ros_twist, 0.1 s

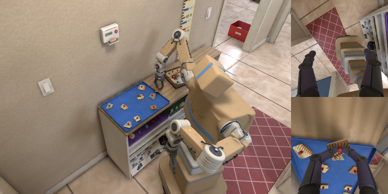R 156 -542 75, 1 1 -100, -47 88 0, 6, tips 0 -11 145, 0 12 146. L 367 162 182, 1 0 -100, 0 -100 0, 126, tips 0 75 146, 0 -74 147. Base. Camera 700 689 1286, -23 -67 -70, -95 31 1

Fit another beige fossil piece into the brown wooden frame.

right_twist: {linear: {x: -0.217, y: -0.117, z: 0.000}, angular: {x: -0.01, y: -0.04, z: 0.38}}
right_gripper: {position: 0.000}
right_thumb: {thumb_x: 0.000, thumb_y: 0.000, thumb_z: 0.000}
right_index: {index_x: 0.000, index_y: 0.000, index_z: 0.000}
left_twist: {linear: {x: 0.000, y: 0.000, z: 0.000}, angular: {x: 0.00, y: 0.00, z: 0.00}}
left_gripper: {position: 0.126}
left_thumb: {thumb_x: 0.000, thumb_y: 0.000, thumb_z: 0.000}
left_index: {index_x: 0.000, index_y: 0.000, index_z: 0.000}
cmd_vel: {linear: {x: 0.000, y: 0.000}, angular: {z: 0.00}}
